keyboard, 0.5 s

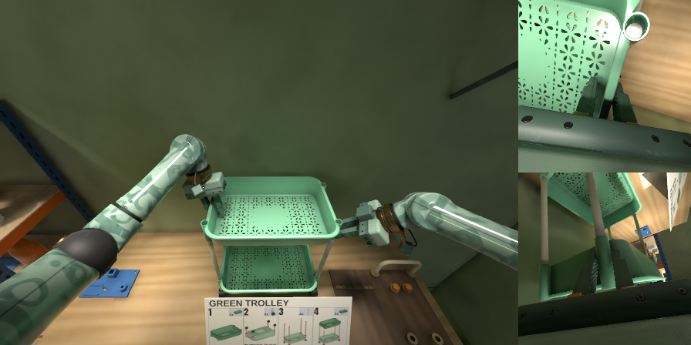R 226 472 340, -65 71 27, -39 -1 -92, 23. L -135 469 410, 22 97 -13, -98 22 -2, 22. Base. Head 0 38. Camera 1688, 0 61 79, 100 0 0

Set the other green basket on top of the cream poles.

R> x23 L> a3 r13 w1 z8
